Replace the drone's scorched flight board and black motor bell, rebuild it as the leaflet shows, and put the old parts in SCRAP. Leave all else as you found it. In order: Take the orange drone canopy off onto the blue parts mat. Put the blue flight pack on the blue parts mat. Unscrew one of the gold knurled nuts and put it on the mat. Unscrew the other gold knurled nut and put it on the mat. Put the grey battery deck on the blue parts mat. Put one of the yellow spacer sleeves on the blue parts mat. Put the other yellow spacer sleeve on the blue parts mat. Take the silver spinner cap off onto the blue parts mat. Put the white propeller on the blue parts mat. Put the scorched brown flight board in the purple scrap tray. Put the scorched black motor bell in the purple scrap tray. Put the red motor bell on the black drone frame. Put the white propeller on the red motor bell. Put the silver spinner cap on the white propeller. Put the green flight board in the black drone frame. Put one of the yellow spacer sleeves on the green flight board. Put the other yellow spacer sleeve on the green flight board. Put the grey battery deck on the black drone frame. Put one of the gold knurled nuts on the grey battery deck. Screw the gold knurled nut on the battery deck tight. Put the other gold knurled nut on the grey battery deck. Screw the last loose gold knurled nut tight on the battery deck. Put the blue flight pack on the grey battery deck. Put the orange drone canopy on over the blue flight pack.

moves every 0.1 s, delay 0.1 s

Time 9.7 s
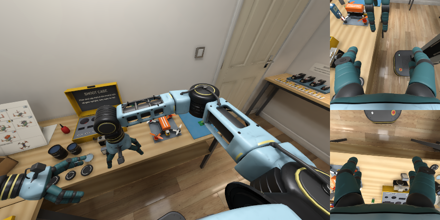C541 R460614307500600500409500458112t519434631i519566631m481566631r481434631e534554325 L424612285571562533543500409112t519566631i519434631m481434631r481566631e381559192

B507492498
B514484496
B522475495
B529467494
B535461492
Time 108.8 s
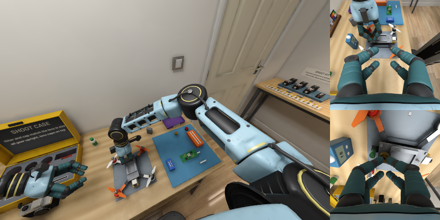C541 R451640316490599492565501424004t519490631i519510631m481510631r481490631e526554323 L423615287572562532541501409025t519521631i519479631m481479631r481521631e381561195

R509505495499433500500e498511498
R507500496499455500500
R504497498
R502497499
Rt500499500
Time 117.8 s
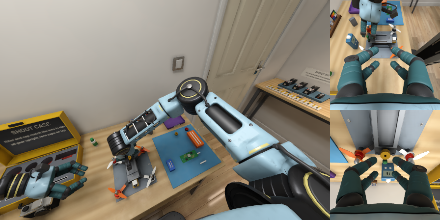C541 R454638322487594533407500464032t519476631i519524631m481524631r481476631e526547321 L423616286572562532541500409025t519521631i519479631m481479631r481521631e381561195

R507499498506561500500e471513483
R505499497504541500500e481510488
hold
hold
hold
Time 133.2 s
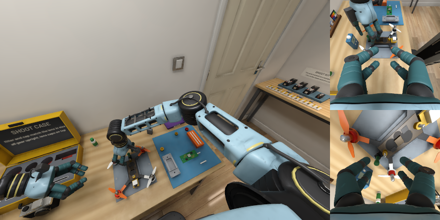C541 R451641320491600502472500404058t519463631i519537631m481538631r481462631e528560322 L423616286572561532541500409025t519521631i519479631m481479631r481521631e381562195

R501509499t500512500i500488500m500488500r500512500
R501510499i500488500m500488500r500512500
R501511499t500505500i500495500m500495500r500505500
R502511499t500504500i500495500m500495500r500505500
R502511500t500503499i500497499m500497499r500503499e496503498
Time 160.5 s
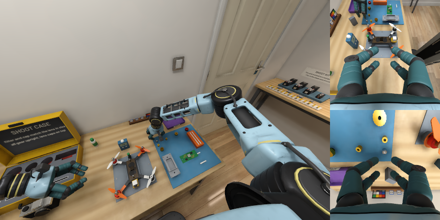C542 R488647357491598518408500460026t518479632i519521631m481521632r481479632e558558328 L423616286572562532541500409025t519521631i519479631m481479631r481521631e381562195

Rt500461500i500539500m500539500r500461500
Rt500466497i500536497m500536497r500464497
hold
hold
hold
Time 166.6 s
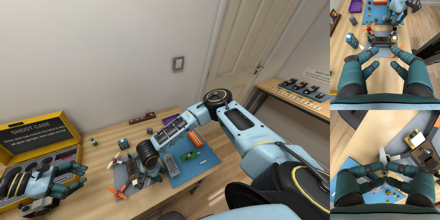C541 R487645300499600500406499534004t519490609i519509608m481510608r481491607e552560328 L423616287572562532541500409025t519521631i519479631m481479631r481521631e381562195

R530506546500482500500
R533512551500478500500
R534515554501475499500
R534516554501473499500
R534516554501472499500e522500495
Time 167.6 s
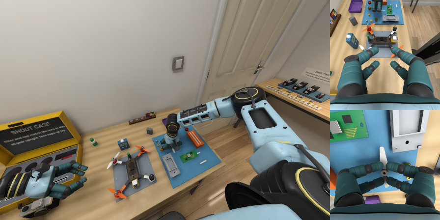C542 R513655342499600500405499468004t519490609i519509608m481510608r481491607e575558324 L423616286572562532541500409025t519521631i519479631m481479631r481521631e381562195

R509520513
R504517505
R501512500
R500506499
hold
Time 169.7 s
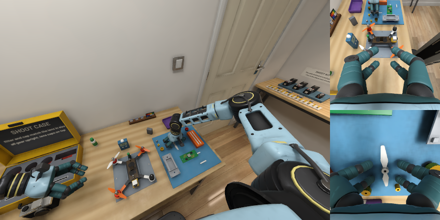C542 R518661349500600500409500459044t519470614i519530614m481530614r481470614e574561324 L423616287572562532541500409025t519521631i519479631m481479631r481521631e381562195

R476471482t500501499i500499499m500499499r500501499e491485504
R463476473
R454482467t500501499
R449485463
R448486462
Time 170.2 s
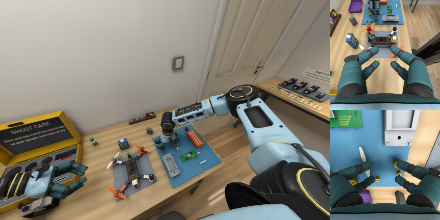C541 R504651340500600501409500459042t519471613i519529613m481529613r481471613e570556326 L423616287572562532541500409025t519521631i519479631m481479631r481521631e381562195

R447487461e455497505
R448487461 Le500500501
R448487462
R448487462
R448489462
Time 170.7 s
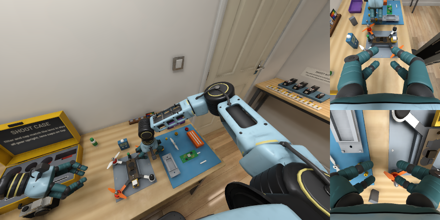C541 R481645323500600501409500459041t519471613i519529613m481529613r481471613e551555328 L423616286572562532541500409025t519521631i519479631m481479631r481521631e381562195

R451490464
R457494468
R468500475
R480507484
R490509492
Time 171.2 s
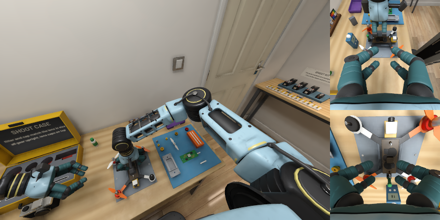C541 R461643310500600501409501459041t519471613i519529613m481529613r481471613e532558324 L423616287572562532541500409025t519521631i519479631m481479631r481521631e381562195

hold
hold
hold
hold
R502508500
R502516500499500500500
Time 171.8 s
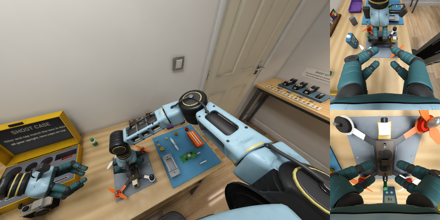C541 R459645308500600500409500459041t519471613i519529613m481529613r481471613e528560322 L423616287572562532541500409025t519521631i519479631m481479631r481521631e381562195

R502523500
R501525500e492513495
R501523499
R501518499
R501511499
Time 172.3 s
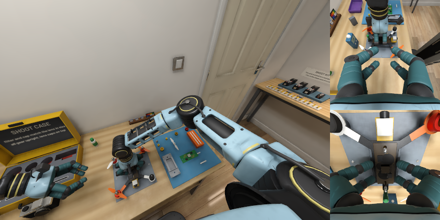C542 R459654308500600499409500459041t519471613i519529613m481529613r481471613e527564321 L423616287572562532541500409025t519521631i519479631m481479631r481521631e381562195

hold
hold
hold
Rr500503497
hold
Rt500502499i500498499m500498499r500502499
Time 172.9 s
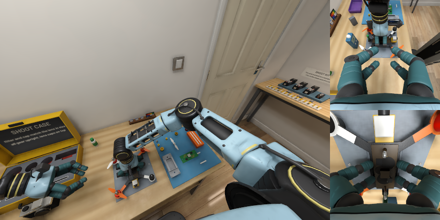C541 R459657308500600500409500459041t519471613i519529613m481529613r481471613e526566320 L423616287572562532541500409025t519521631i519479631m481479631r481521631e381562195

Rt500504499i500494498m500494498r500504500
Rr500504500
Rt500504498r500505498
hold
Ri500497499r500505498
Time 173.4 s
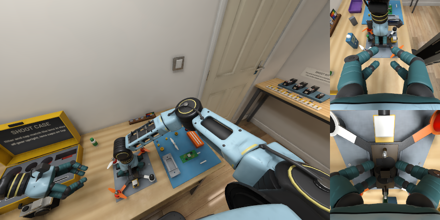C541 R459657308500600500409500459036t519473612i519526612m481526612r481474612e526566321 L423616287572562532541500409025t519521631i519479631m481479631r481521631e381562195

Ri500498499m500498499r500505498
Rt500502499
R501501499
R502501498
R501500499
R500500501
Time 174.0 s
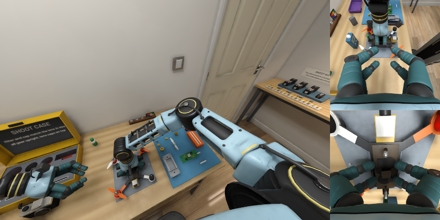C541 R460657308500600500409499459034t519474611i519525611m481525611r481475611e526566321 L423616287572562532541500409025t519521631i519479631m481479631r481521631e381562195

hold
R500500500m500497499r500504498
R501500499
Rt500503498i500496497m500496497r500503498
Rt500504497i500494496m500494496r500505497
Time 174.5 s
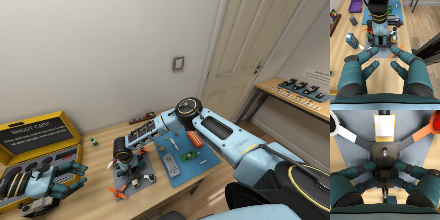C541 R459656309500600500409500459032t519476610i519524611m481524611r481477610e526566321 L423616287572562532541500409025t519521631i519479631m481479631r481521631e381562195

Rt500504497i500494496
hold
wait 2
R501498500
R501496500
R501494500
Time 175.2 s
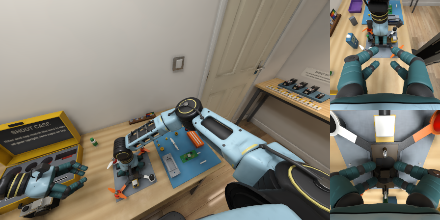C541 R460656308500600500409500459031t519476609i519523610m481524610r481477609e526566321 L423616287572562532541500409025t519521631i519479631m481479631r481521631e381562195

R502491499
R502488499
R502486499
R501486500
R501489500
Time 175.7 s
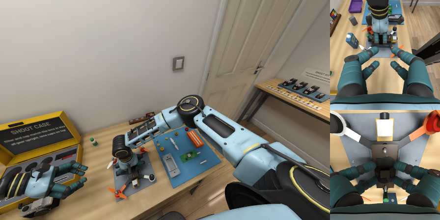C541 R460652308500600500409500459031t519476609i519523610m481524610r481477609e527564321 L423616287572562532541500409025t519521631i519479631m481479631r481521631e381562195

hold
hold
hold
R501493499
R501486499
R503479501500501500500
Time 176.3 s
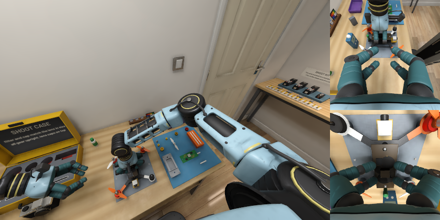C541 R460650308500600500409500459031t519476609i519523610m481524610r481477609e528562322 L423616287572562532541500409025t519521631i519479631m481479631r481521631e381562195

R506477504500503500500
R516479513500507500500e516486507
R527484523500511500500e527485510
R539492534500517501500
R546500540500522501500
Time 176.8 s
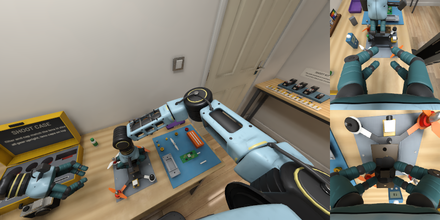C541 R464642312500600500406500466031t519476609i519523610m481524610r481477609e534557325 L423617287572562532541500409025t519521631i519479631m481479631r481521631e381562195

R549505543500526501500
R550507544500528500500e545498505
R550507543500530500500 Le499498502
R550506543500531500500
R550506543501532501500
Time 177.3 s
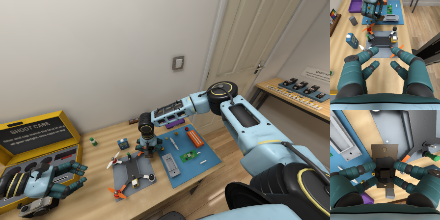C542 R484642331498600500400498504031t519476609i519523610m481524610r481477609e554554328 L423615286572562532541500409025t519521631i519479631m481479631r481521631e381561194

R551508544501533501500
R550507544501533500500
R550507544501532500500
R550507543501531500500
R550507543501530500500e522504493
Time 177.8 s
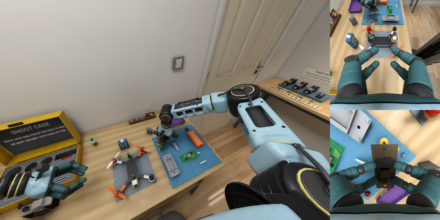C542 R506645351497600502414497551031t519476609i519523610m481524610r481477609e571556326 L423616286572562532541500409025t519521631i519479631m481479631r481521631e381561195

R549507543501527500500e515504495
R548507542502525500500e511503496
R543508538502520500500
R537509532502516500500
R526511522501511500500
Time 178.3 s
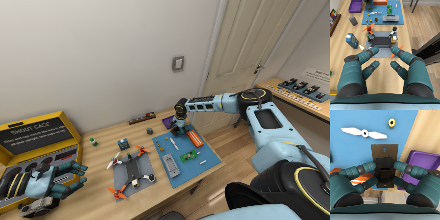C542 R527649370498600504442495581031t519476609i519523610m481524610r481477609e579558323 L423616286572562532541500409025t519521631i519479631m481479631r481521631e381561195

R516512514501507500500
R507509506
hold
hold
hold
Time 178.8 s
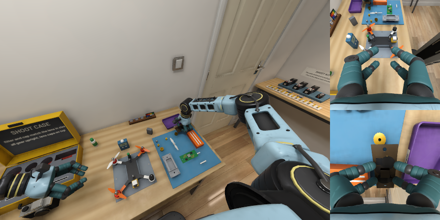C542 R534654376498600505451495587031t519476609i519523610m481524610r481477609e579561323 L423616286572562532541500409025t519521631i519479631m481479631r481521631e381561195

hold
hold
hold
R500499498
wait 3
B501500500
B507500500
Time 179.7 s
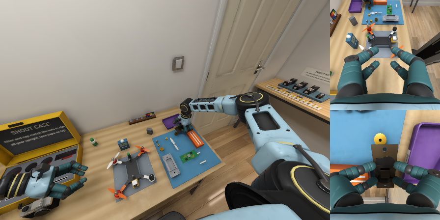C542 R534653376498600505451495587031t519476609i519523610m481524610r481477609e579561323 L423616286572562532541500409025t519521631i519479631m481479631r481521631e381561195

B519500500
B532500500
B541500500
B545500499
B544500499
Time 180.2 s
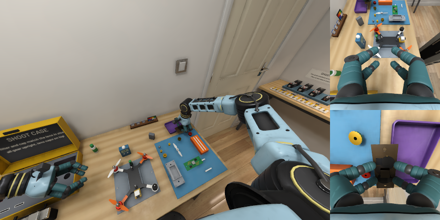C541 R534654376498600505451495587031t519476609i519523610m481524610r481477609e579561321 L423616287572562532541500409025t519521631i519479631m481479631r481521631e381561193

R501498498 B538500500
B527500500
B514500500
hold
hold
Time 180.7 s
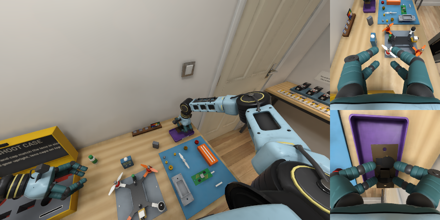C542 R534654375498600505451495587031t519476609i519523610m481524610r481477609e580560321 L423616285572562532541500409025t519521631i519479631m481479631r481521631e381561193

hold
hold
hold
hold
hold
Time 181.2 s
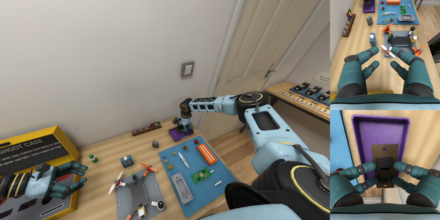C542 R534654376498600505451495587031t519476609i519523610m481524610r481477609e579561323 L423616286572562532541500409025t519521631i519479631m481479631r481521631e381561195

Rm500494496r500506496
hold
hold
hold
R501504502500499500500
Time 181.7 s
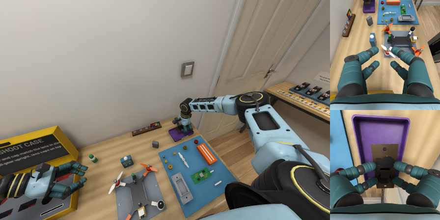C542 R534653376498600505451495587031t519477609i519524610m481524609r481477609e579561323 L423616286572562532541500409025t519521631i519479631m481479631r481521631e381561195

R503508503
R503512503
R502513503501499500500
R501514501
R501512500
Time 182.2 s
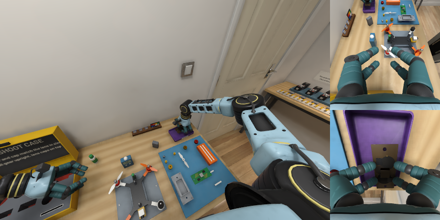C542 R534658377498600505450495586031t519477609i519524610m481524609r481477609e577563323 L423616286572562532541500409025t519521631i519479631m481479631r481521631e381561195

hold
R500503499
hold
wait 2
Rt500501500i500497499m500497499r500503499
R501499499500501500500t500500501i500500501m500500501r500500501
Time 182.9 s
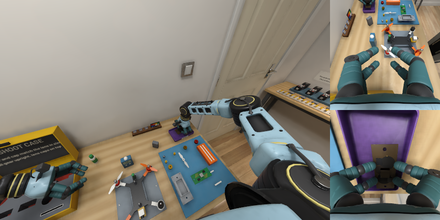C542 R534661378498600506449494586031t519477609i519524610m481524609r481477609e576565323 L423616286572562532541500409025t519521631i519479631m481479631r481521631e381561195

Rt500498501i500502501m500502501r500498501
R500499499500500500500t500497501i500503501m500503501r500497501
R500499499t500496502i500504502m500504502r500496502
R500498499
R501492499
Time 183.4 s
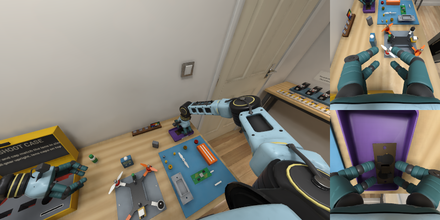C542 R534661378498600505450494586037t519473611i519526611m481526611r481474610e575565323 L423616286572562532541500409025t519521631i519479631m481479631r481521631e381561195

R501484499r500499501
R500477499
R501474499
R500474499
R500478499
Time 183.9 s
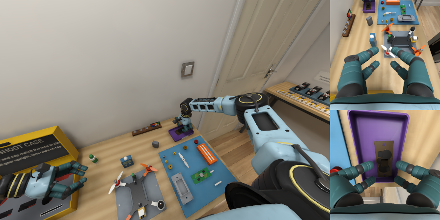C542 R534653377498600506450494586039t519473612i519527612m481527612r481473612e578562323 L423616286572562532541500409025t519521631i519479631m481479631r481521631e381561195

R500485500
hold
hold
hold
B499500500
B491500500
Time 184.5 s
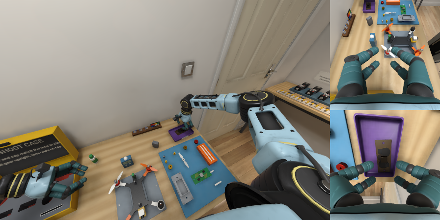C542 R534648378498600505450494586039t519473612i519527612m481527612r481473612e580559322 L423616286572562532541500409025t519521631i519479631m481479631r481521631e381561195

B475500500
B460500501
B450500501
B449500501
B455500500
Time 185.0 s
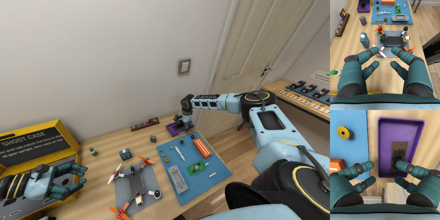C542 R535648377498600505450494586039t519473612i519527612m481527612r481473612e582559321 L423616285572562532541500409025t519521631i519479631m481479631r481521631e381561193

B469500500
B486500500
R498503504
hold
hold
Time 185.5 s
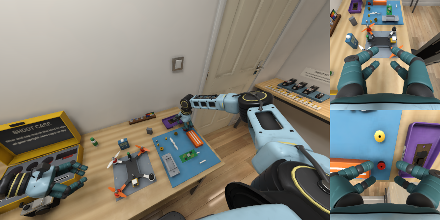C541 R534648378498600506450494586039t519473612i519527612m481527612r481473612e579560324 L422616287572562532541500409025t519521631i519479631m481479631r481521631e380561196

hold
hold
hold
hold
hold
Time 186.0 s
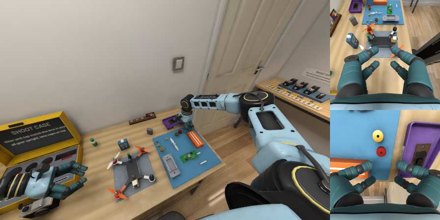C541 R534648378498600506450494586039t519473612i519527612m481527612r481473612e580559323 L423616286572562532541500409025t519521631i519479631m481479631r481521631e380561195

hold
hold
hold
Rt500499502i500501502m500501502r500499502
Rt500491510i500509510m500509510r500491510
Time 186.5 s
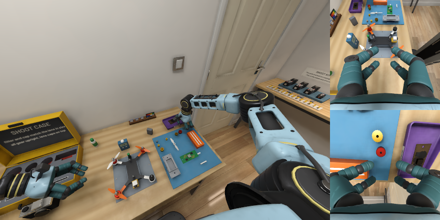C542 R534648378498600505450494586039t519473612i519527612m481527612r481473612e580559322 L423616286572562532541500409025t519521631i519479631m481479631r481521631e381561195

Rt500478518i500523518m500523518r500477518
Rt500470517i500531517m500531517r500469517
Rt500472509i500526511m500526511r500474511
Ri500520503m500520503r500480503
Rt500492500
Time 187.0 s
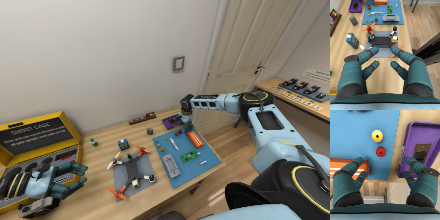C542 R534648378498600505450494586097t519442631i519556631m481556631r481445631e580559322 L423616286572562532541500409025t519521631i519479631m481479631r481521631e381561195

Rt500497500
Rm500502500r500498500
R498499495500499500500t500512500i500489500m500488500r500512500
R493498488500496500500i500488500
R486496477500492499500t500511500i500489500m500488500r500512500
